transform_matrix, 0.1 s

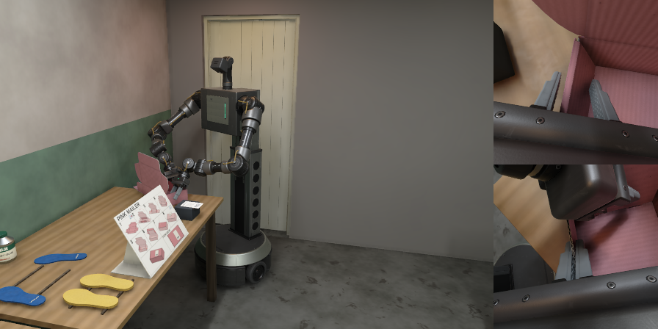R 465 28 47, 0 63 -77, 100 -3 -2, 3. L 556 112 45, 65 12 -75, -2 -98 -17, 44. Base. Camera 1607 1809 816, -66 -69 -28, -72 69 1
right matrix: 0.038 0.999 0.002 0.465 0.773 -0.030 0.634 0.028 0.634 -0.023 -0.773 0.047; gripper: 0.003
left matrix: 0.759 -0.022 0.650 0.556 -0.130 -0.984 0.118 0.112 0.638 -0.174 -0.750 0.045; gripper: 0.044
base: 0.000 0.000 0.000

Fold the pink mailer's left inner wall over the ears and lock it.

right matrix: 0.043 0.999 -0.004 0.465 0.775 -0.031 0.631 0.027 0.631 -0.030 -0.775 0.047; gripper: 0.000
left matrix: 0.761 -0.023 0.649 0.557 -0.113 -0.989 0.098 0.117 0.639 -0.147 -0.755 0.039; gripper: 0.004
